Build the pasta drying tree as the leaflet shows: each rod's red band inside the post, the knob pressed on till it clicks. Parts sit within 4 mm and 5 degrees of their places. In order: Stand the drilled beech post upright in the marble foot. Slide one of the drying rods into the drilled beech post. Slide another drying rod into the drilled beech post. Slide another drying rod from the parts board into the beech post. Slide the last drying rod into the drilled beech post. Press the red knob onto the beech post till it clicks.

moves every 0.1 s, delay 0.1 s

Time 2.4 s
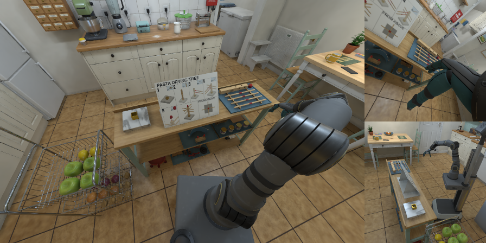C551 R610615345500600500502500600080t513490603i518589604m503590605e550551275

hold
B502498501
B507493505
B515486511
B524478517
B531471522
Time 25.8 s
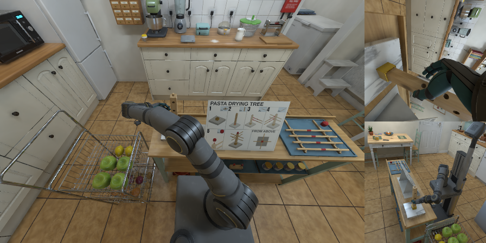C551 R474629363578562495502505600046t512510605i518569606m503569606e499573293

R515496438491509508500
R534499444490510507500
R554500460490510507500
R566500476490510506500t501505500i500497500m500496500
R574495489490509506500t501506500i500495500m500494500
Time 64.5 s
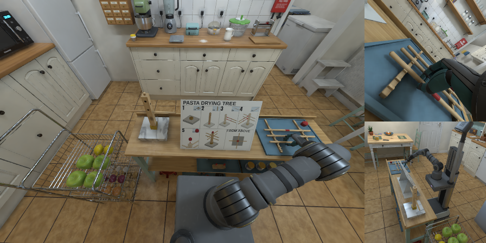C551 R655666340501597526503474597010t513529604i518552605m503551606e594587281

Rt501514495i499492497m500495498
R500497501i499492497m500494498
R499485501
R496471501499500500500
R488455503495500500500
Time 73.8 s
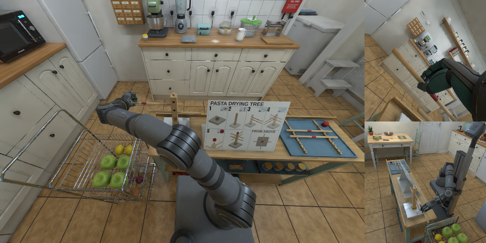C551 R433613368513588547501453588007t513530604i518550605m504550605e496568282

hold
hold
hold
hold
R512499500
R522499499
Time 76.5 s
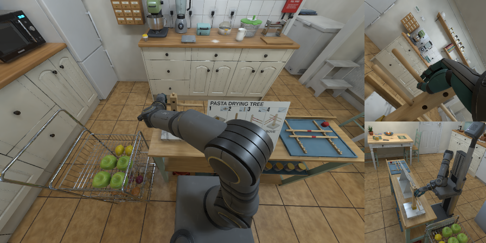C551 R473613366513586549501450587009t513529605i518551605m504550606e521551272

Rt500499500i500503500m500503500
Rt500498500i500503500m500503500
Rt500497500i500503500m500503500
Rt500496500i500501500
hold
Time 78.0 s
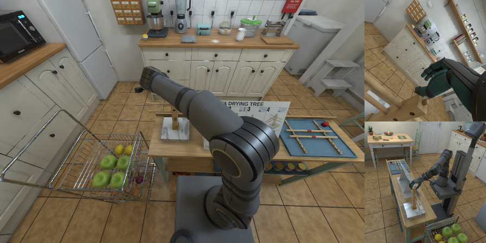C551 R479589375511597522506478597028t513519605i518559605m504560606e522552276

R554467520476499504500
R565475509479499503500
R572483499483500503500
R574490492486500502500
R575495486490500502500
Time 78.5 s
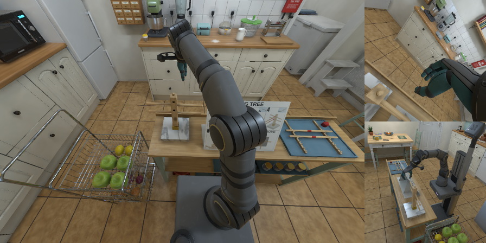C551 R504580378507600494506506600028t513519605i518559605m504560606e527553284

R574498483492500501500
R574501481493500501500
R573502479493500501500
R573504478494500501500
R573505477494500501500
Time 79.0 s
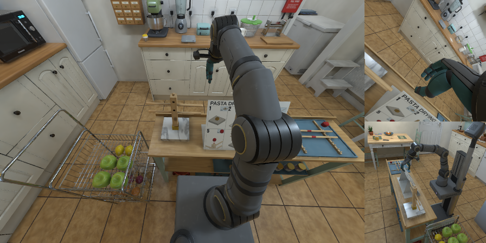C551 R530580371505599484506515599028t513519605i518559605m504560606e534550278

R572506476495500501500
R572507475495500501500
R571507475495500501500
R571508475495500501500
R571508475495500501500
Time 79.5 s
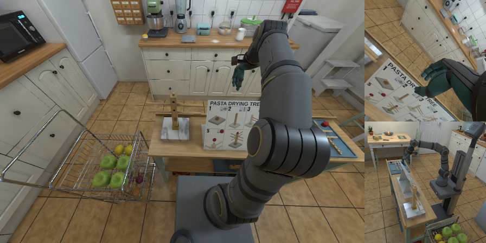C551 R562583360504597477505523597028t513519605i518559605m504560606e540549273

R571508474495500501500
R571508474495500501500
R571509474495500501500
R571510475495500501500
R571512476495500501500
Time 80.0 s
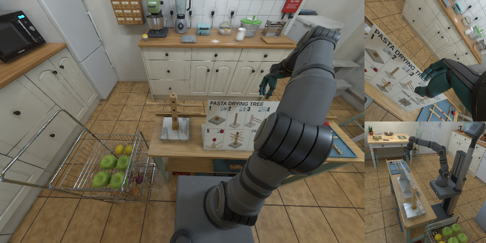C551 R587586351502596471505529596028t513519605i518559605m504560606e544550276

R570515477495500501500
R570519478495500500500
R569524480494500501500
R568529482494500501500
R566534485494500501500
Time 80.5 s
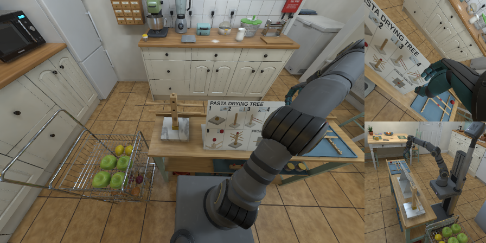C551 R616592342501593464504536593028t513519605i518559605m504560606e556556286

R562540488
R557544491500500500500
R550548494507499500500
R543550497515499500500
R536552500521500499500
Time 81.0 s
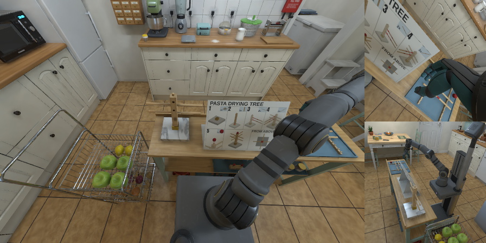C551 R639609338499593464503536593028t513519605i518559605m504560606e574570292

R529555503525500499500
R523559507526500499500e511503489
R518564510527500499500e514508491
R512567514527500499500
R507569516526501499500
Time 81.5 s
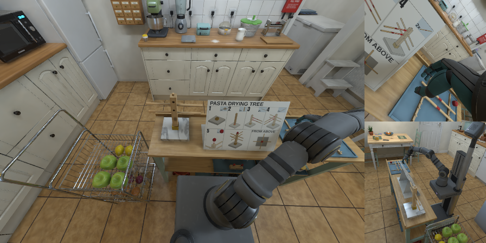C551 R651636341500600500502500600028t513519605i518559605m504560606e582574288

R502564517523501499500
R499555516519501499500
R498539512514500499500
R497523508
hold
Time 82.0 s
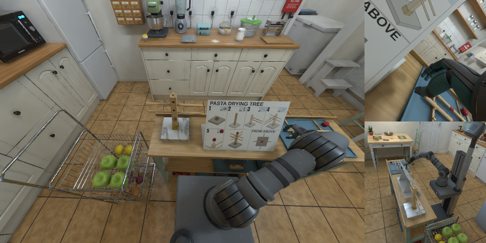C551 R651655347500597524503476597028t513519605i518559605m504560606e588581285

hold
hold
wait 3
R498500501
hold
hold
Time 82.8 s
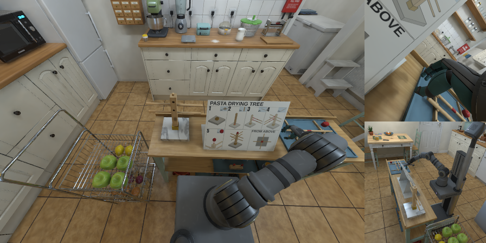C551 R651657348500597526503474597028t513519605i518559605m504560606e589582285

hold
hold
B500496500
B500485500
R501500500 B500470500
B500455500
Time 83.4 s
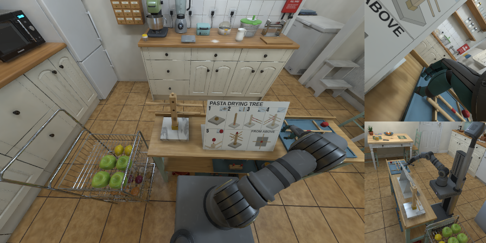C551 R651657348501597526502474597028t513519605i518559605m504560606e590581285

B500445500
B500441500
B500444499
B500451499
B500464500
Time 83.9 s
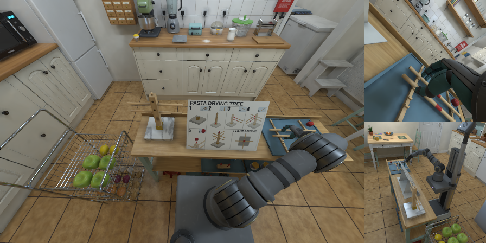C551 R650657348500597526503474597028t513519605i518559605m504560606e588582285

B500480500
hold
hold
hold
hold
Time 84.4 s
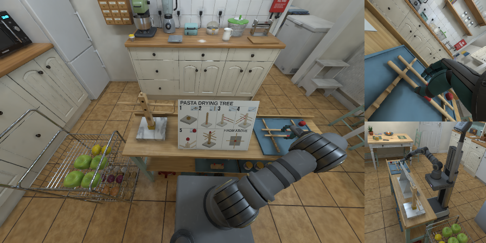C551 R650657348501597526502474597028t513519605i518559605m504560606e589581285

hold
hold
R500509504t500505500i500497500m500496500
R501518507t500504500i500499500m500498500
R501526510t500509498i500496499m500497499
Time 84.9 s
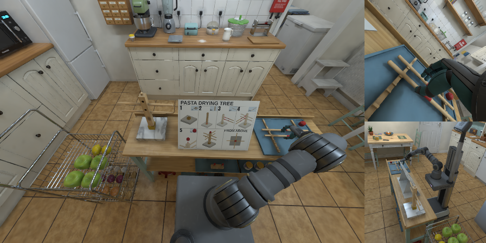C551 R651658349500597526502474597024t513521605i518558605m504558606e589582285

R502526510t500502500i500497500m500497500
R501519508t500504499i500497500m500498499
Rt500498501i500500501m500498500
Ri500499500
Rt500500501i500498500m500498500
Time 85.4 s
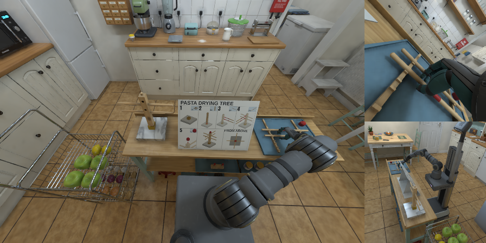C551 R651666352500597526502474597017t513525604i518555605m504555605e591588287

Rt500505500i500495500m500495500
Rt500506500i500495500
Rt500506500i500495500m500495500
Rt500502500i500494500m500497500
Rt500505498i500497499m500499499
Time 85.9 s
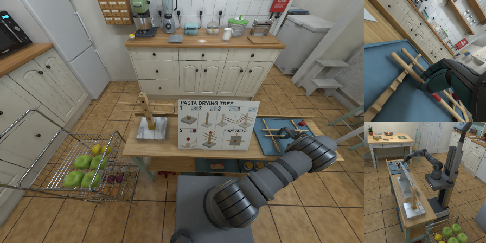C551 R651666352500597526502474597009t513528605i518550606m504550606e591588287

Rt501511496i499495497m500498498
Rt501516494i499492496m500496498
R499497500t501516494
R498485500t501514495i500491497m500495498
R496470499499499500500
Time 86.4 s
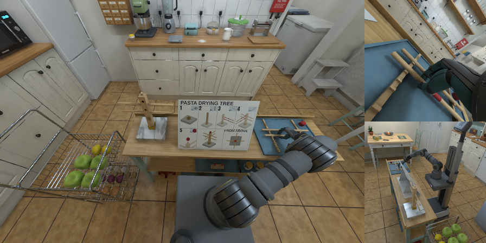C551 R651666351500597526503474597006t513531604i517550605m503550605e591588287

R488456498494498499500
R479448496487497499500
R468445495481495498500
R462446493477494498500
R458447492475494497500
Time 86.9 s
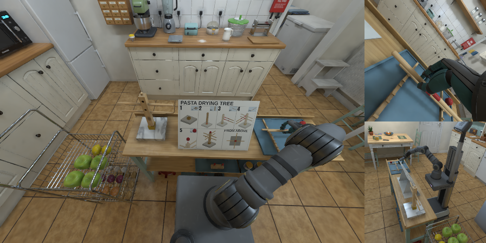C551 R644648350501599513498487599006t513531604i518549605m503550605e583576287

R457448491474494497500
R457448491474494497500
R456448491473494498500
R455450491473494498500
R452452490473494498500
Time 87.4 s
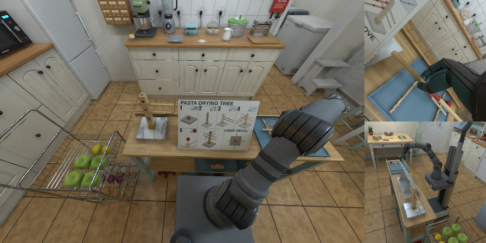C551 R627628345506598479490522597006t513531604i518549605m503550605e566562289

R449454490474494497500
R446457489474494497500
R442460489473494497500
R439463488474494497500
R435466487479492498500
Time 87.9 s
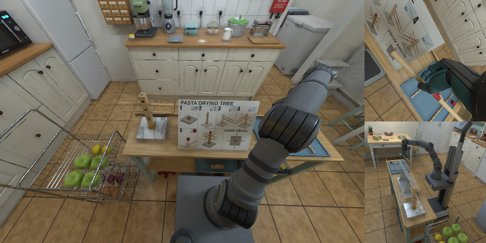C551 R606610340513584447484555582006t513531604i518549605m503550605e554556288

R432469486485490499500
R430472485493487501500
R429475484498485502500
R427478483502484503500
R427480483503484503500
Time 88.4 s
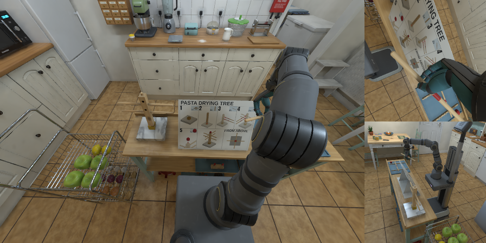C551 R577597333525575439471566570006t513531604i518549605m503550605e542549274

R426483484504484503500
R426485484504484503500
R425488484504485503500
R425490484503485504500
R425492484503485504500
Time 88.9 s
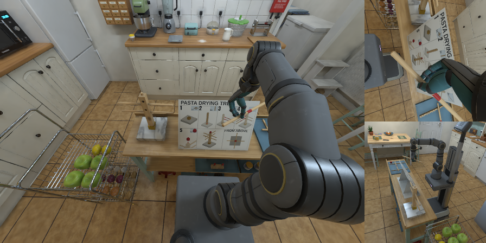C551 R547591326534580450454560565006t513531604i518549605m503550605e539547257

R425494484503485504500
R424495483504485503500
R424497483504484503500t503513495
R425499483504483503500
R425502484504483504500
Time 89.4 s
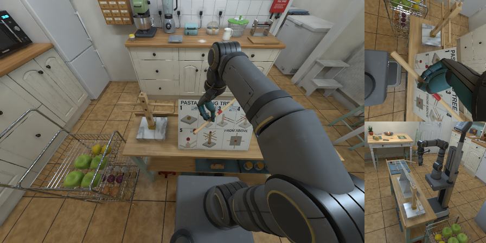C551 R520589321540583461440556557006t513531604i518549605m503550605e539548251

R426504484505483506500
R426507484506483509500
R428511483507484513500
R431514483507485517500
R436518485507486520500
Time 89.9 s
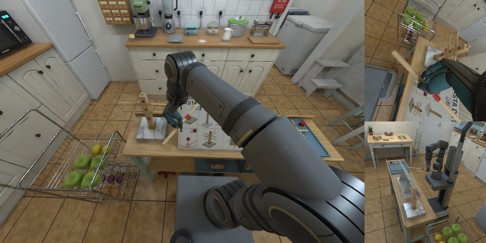C551 R488593314537591479421542544006t513531604i518549605m503550605e538548251

R441522486507487522500
R447526487507487523500
R451530488508487523500
R456532489508487523500
R458534490508487523500
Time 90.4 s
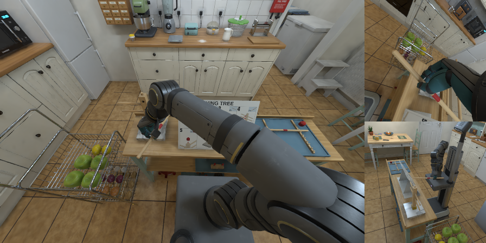C551 R465604308511599493406513530006t514531604i518549605m503550605e540548250

R460535491507487523500
R461535492507487523500t501513495i499490496m500495497
R465533497508487522500
R471529503508488521500
R481522512507490518500
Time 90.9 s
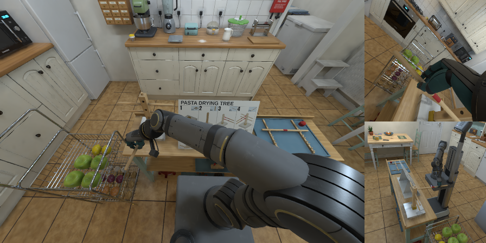C551 R448617305481598502402481511006t514530604i518549605m503549604e538547256

R490514518506492515500
R497506517
R500502511502498506500
hold
hold
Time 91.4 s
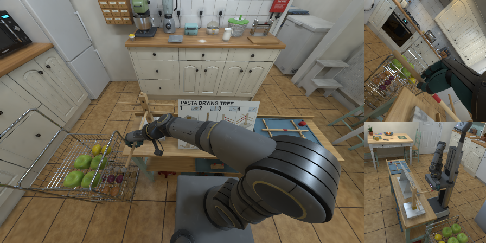C551 R445620310468595505405468503006t514530604i518549605m503549604e535547261

hold
hold
R501500502500498500500t500514496i499491497m501496499
R502500504501496500500
R502500506501495500500
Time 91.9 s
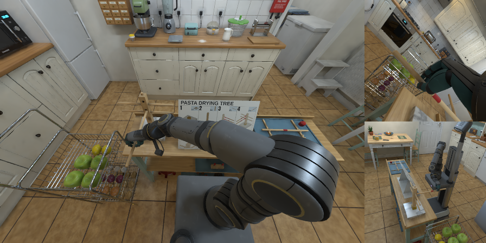C551 R445620310467594505406467503006t513530604i517549605m503550605e535547262

R502500507500496500500
R502500508
R502500508
R502499508
R501499508
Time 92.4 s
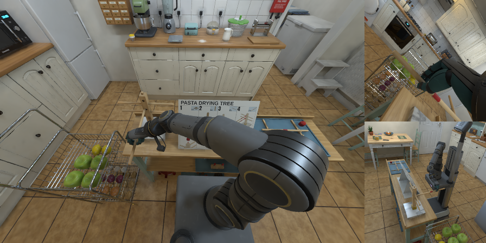C551 R446621313467594504405467499006t513530605i517549605m504550605e533548264

R501499507
R501499501
hold
hold
R501500500
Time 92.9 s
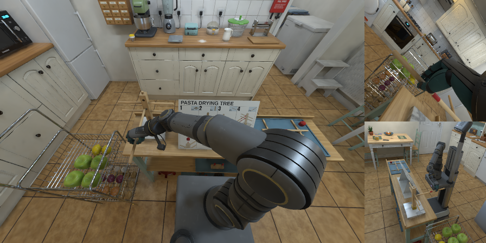C551 R446620314467594504405467499006t513531605i517549605m504550605e533548264

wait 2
R502499495501501500500
R504499491502502500500
R504499490
R503499494501502500500
hold
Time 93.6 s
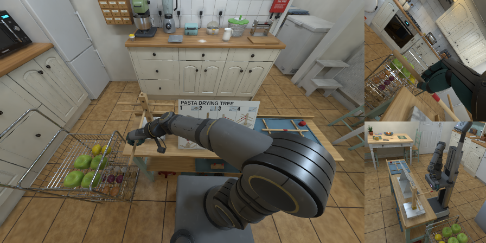C551 R447620311467594506405467500006t513531605i517549605m504550605e535547262

hold
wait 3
R502500501
hold
Rt499513495
R502499500
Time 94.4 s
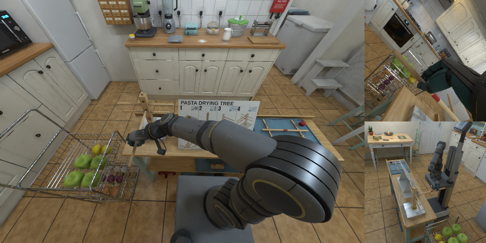C551 R447620311468594506405467501006t513531605i517549605m504550605e535547261

hold
hold
hold
hold
R500500502500502500500
R499500503501504500500
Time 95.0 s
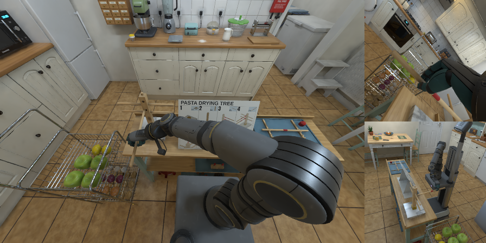C551 R447620311468594506405467501006t512530604i517549605m504550605e535547261

R499500504501504500500
R500500506501503500500
R501500507
R501500508
R501499508
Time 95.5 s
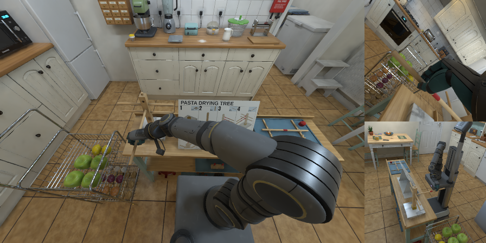C551 R447621313468594509405468504006t512530604i517549605m504550605e535547261

R501499508
hold
hold
Rt501513495
hold
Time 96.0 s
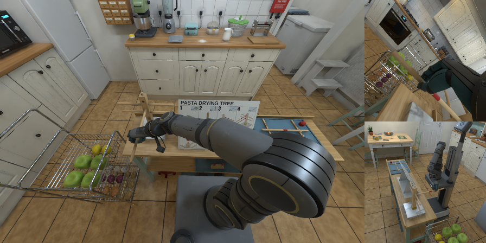C551 R447621315468594509405468504006t512530604i517549605m504550605e534547262

hold
R501500511
R501499521500500499500
R502499531
R502499534500500498500
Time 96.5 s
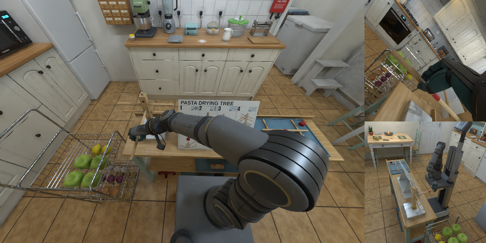C551 R447620318468595509405468504006t512530604i517549605m504550605e533548264

R502500536
R502500536500500498500
R501499535
R502499536500500498500
R502499535
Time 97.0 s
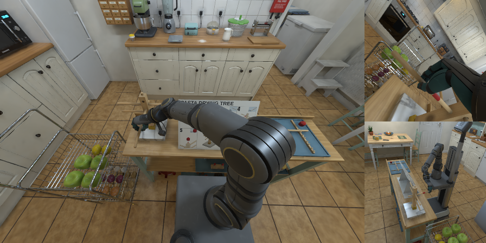C551 R447620332471595508405470504006t512530604i517549605m504550605e528549272

R502499536500501498500
R502499535
R502499535
R501499534500500499500
R501499531
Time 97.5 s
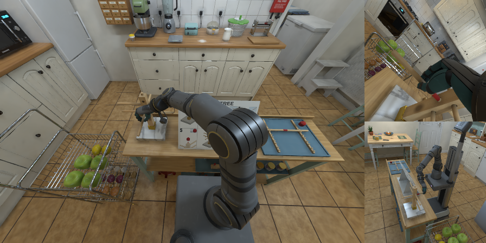C551 R447620346473596508404473505006t512530604i517549605m504550605e523553281

R501499522501500499500
hold
hold
hold
hold
Rt501507498i500496499m500497499
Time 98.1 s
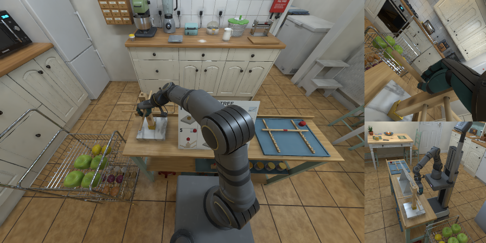C551 R447620353474596509404474504006t512530604i517549605m504550605e521556286

Rt499500500i500499500m500499500
Rt500499500i500501500m500501500
Rt500499500i500501500m500502500
Rt500499500i500502500m500503500
Rt500498500i500503500m500503500
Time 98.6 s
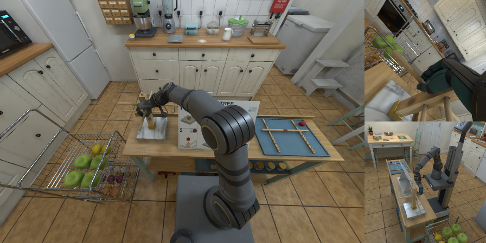C551 R447620353474596509404474504010t512528605i517551605m504551605e521556286

Rt500496500i500504500
Ri500503500
Rm500501500
R501500501499500500500
R503493499t500495500i500504500m500504500
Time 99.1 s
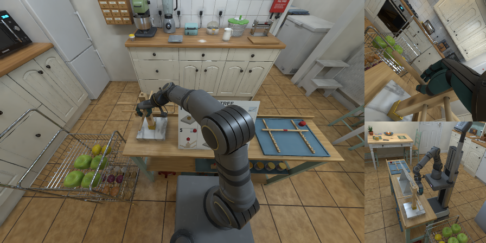C551 R447620353474596509404474504018t512524605i517555605m504555605e521556286

R507480497i500505500m500505500
R518466497500502499500
R532458500499505496500
R546456505498508494500
R556458510498510492500
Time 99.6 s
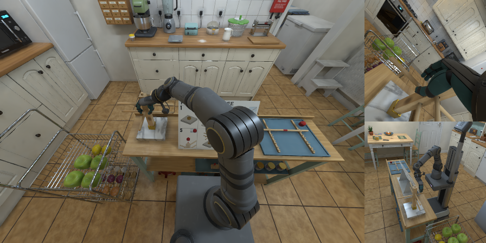C551 R454610353477597509403476507027t512520605i517560606m504560605e525552281

R561461513498511491500
R564465514497512490500
R565468514497511491500
R568472514497511491500
R569477513498510492500
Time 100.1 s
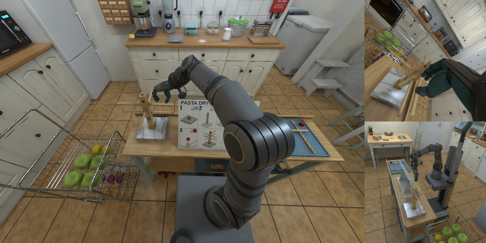C551 R478596358489599508403488523027t512520605i517560606m504560605e531550276

R571481513498509493500
R571484513498510494500
R572486513498512496500
R573488512497514497500
R573490511497515498500
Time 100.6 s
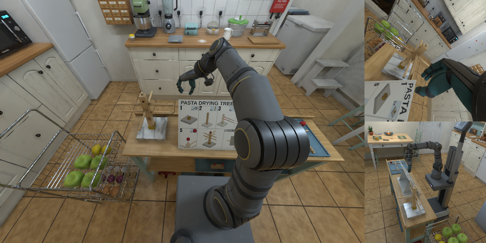C551 R504589362498600507407496535027t512520605i517560606m504560605e534549275

R574492511497515498500
R573494511498515498500
R574495511498514498500
R574495511499514499500e507507521
R574496511499513499500
